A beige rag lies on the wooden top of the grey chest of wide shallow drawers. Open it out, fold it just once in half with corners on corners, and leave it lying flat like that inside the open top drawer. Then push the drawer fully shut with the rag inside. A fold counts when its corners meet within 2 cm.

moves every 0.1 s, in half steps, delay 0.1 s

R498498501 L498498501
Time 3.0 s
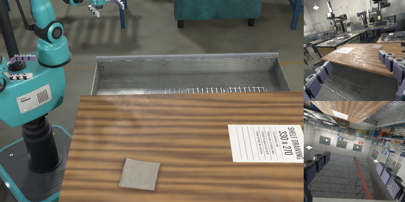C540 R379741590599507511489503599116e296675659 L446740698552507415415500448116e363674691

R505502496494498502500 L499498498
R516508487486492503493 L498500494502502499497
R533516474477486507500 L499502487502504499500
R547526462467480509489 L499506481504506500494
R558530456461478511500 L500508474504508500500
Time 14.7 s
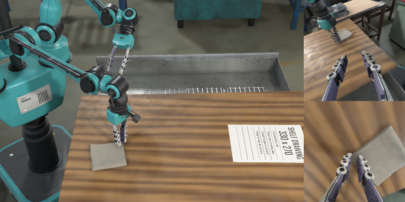C540 R459805551498600497432496427010e369722605 L453771625473553419405500531040e391676695

R494500496500500500495
hold
R495502498
R496502500
hold
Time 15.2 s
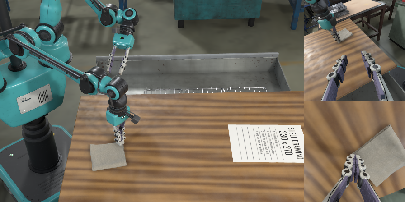C540 R459806551497600498432496427000e369722604 L453771625473553419405500531040e391676695

hold
R496486500
R494474496
R491464495
R491460495
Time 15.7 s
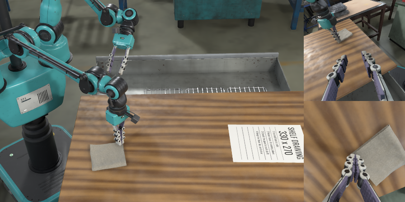C540 R458804550497600498432496427000e368721604 L453771625473553419405500531040e391676695

R494470496
hold
R497490499
hold
hold
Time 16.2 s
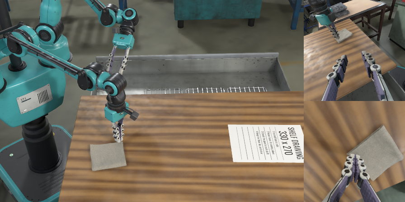C540 R458800549497600498432496427000e368720604 L453771625473553419405500531040e391676695

R501506508499500498536
R505516513
R508524514
R504524509500500500528
R500518504
R496510500500500500486
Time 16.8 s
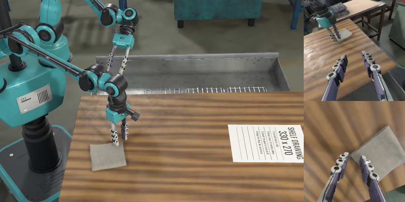C540 R459803551498600497432497427036e368720605 L453771625473553419405500531040e391676695

R495502498
R494498496500500500492
R494498496
R494498496500500500493
R494500496
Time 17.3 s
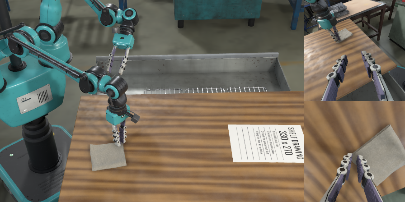C540 R458805551498600497432496427014e368721605 L453771625473553419405500531040e391676695

R492500497500500500495
R492502497
hold
R495500498
hold
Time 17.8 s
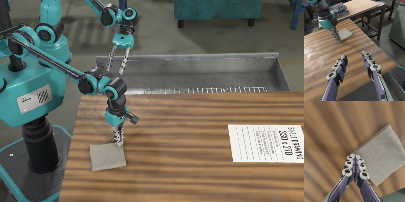C540 R458806550498600497432496427000e368721604 L453771625473553419405500531040e391676695

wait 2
R495486498
R494474496
R491464495
R491460495
R494470496
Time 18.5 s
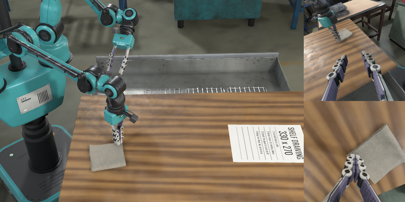C540 R457803549497600497432496427000e368720604 L453771625473553419405500531040e391676695

hold
R497490499
hold
hold
R496496501
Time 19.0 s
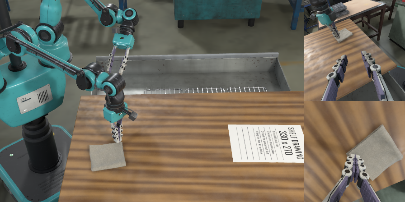C540 R457800549497600497432496427000e367719604 L453771625473553419405500531040e391676695

R499498503500500500518
R502502506495500504500
R506506510490500508530
R509510512487500511500
R509516512487500511500
R505518507
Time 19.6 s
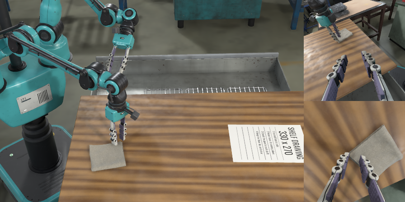C540 R458801550494600494432491427030e369720605 L453771625473553419405500531040e391676695

R499518503
R493512498
R491506495500500500495
R491500493
R491498493500500500491
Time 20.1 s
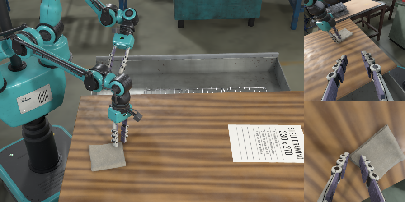C540 R458805550491599490432486428030e371723606 L453771625473553419405500531040e391676695

R491498495503500497500
R492498497506500493494
R492500497511500489500
R494502496514500486500
R494502496516500485500
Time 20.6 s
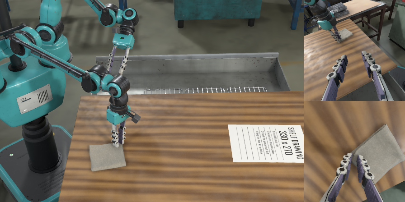C540 R457805549493599493432490427015e369722605 L453771625473553419405500531040e391676695

R494502496516500485495
R494500496513500489500
R491500495508500493497
R491500495
R491500495502500499495
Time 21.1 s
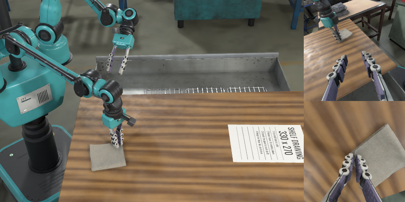C540 R456806548502600502432502427005e366719602 L453770625473553419405500531040e391676695

R491500495500500500500
R493500494
hold
hold
hold
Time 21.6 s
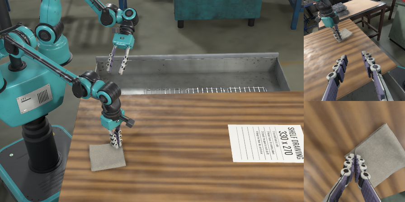C540 R455806548502600502432503427002e366719602 L453770625473553419405500531040e391676695

R496498500
R496486500
R495474498
R495464498
R495460498
R496470500
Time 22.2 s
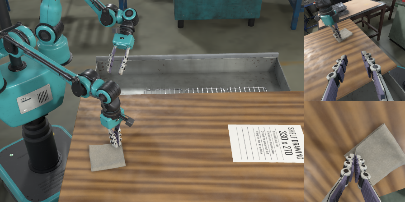C540 R455803547502600502432503427002e365718602 L453771625473553419405500531040e391676695

hold
hold
hold
hold
R496486500497496499500
R495474498497490497500
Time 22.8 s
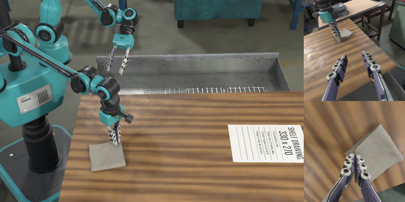C540 R455800547502600502432503427002e365717602 L453771625473553419405500531040e391676695

R492454497494480496500
R490436496491472495500
R488422496489464494500
R486414501487460494500
R482410509487458494500
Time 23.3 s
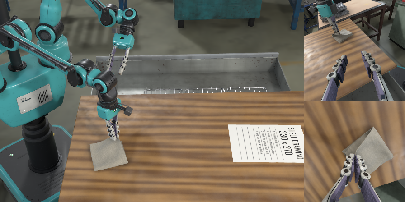C540 R454792546504600499442501419002e362711604 L453771625473553419405500531040e391676695

R481406516486456493500
R479404523486454493500
R479404528486452493500
R478404532484452493500
R477406535484454493500
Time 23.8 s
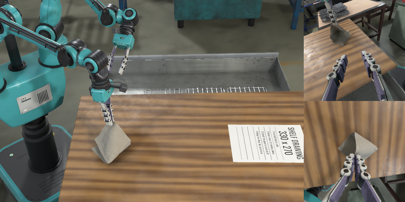C540 R451774549510599492469495405002e353699611 L453771625473553419405500531040e391676695

R477406535486454493500
R475406536486454493500
R475406536486454493500
R477408535486454493500
R479412534486456493500
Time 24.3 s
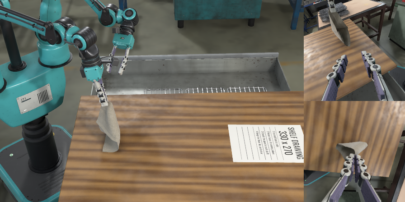C540 R447756556518597486499486401002e342688619 L453771625473553419405500531040e391676694

R479420530489460494500
R484436524491468495500
R488454518494478496500
R491472510497486497500
hold
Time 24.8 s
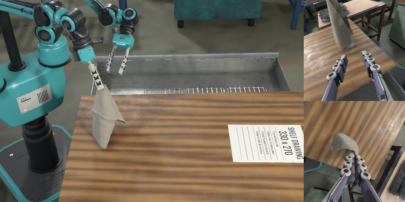C540 R444742561526595485523479405002e334682624 L453770625473553419405500531040e391676694

hold
hold
R496496501
hold
hold
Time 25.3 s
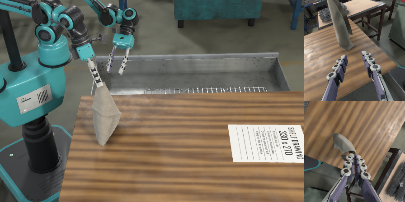C540 R443741562527595485526478406002e333681625 L453771625473553419405500531040e391676694

hold
hold
hold
hold
hold
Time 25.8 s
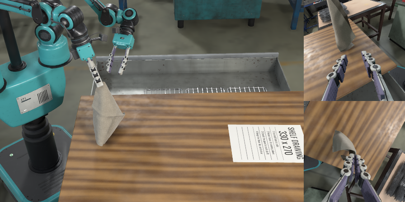C540 R443741562527595485526478406002e333681625 L453771625473553419405500531040e391676694

hold
hold
hold
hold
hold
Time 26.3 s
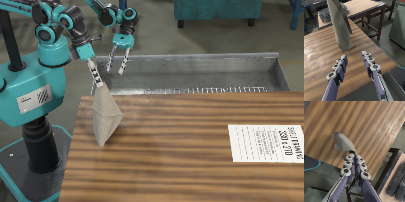C540 R443741562527595485526478406002e333681625 L453771625473553419405500531040e391676694

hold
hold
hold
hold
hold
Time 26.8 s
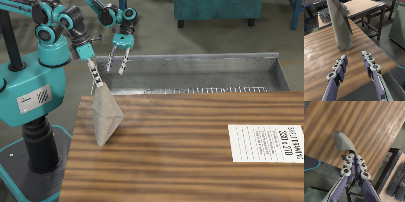C540 R443741562527595485526478406002e333681625 L453771625473553419405500531040e391676694

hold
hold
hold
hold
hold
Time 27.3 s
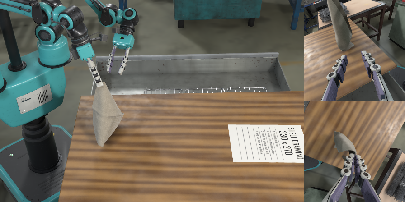C540 R443741562527595485526478406002e333681625 L453771625473553419405500531040e391676694

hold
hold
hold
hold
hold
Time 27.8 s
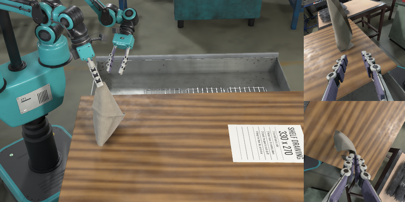C540 R443741562527595485526478406002e333681625 L453771625473553419405500531040e391676694

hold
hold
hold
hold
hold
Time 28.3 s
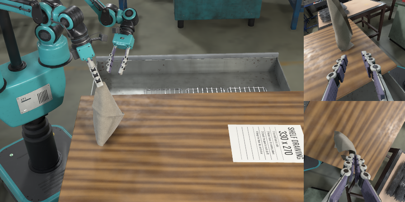C540 R443741562527595485526478406002e333681625 L453771625473553419405500531040e391676694

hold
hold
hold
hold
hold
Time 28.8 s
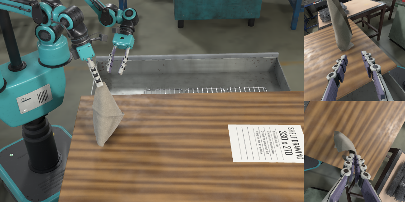C540 R443741562527595485526478406002e333681625 L453771625473553419405500531040e391676694

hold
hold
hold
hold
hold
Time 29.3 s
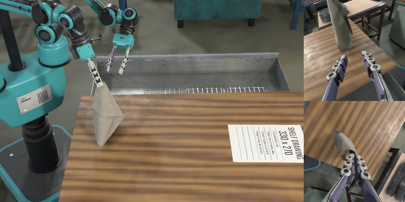C540 R443741562527595485526478406002e333681625 L453771625473553419405500531040e391676694

L490500487500496500500
L482506471502490499497
L467514444504482499500
L456522423506474498496
L445528404506468500500
L438532393506464500500
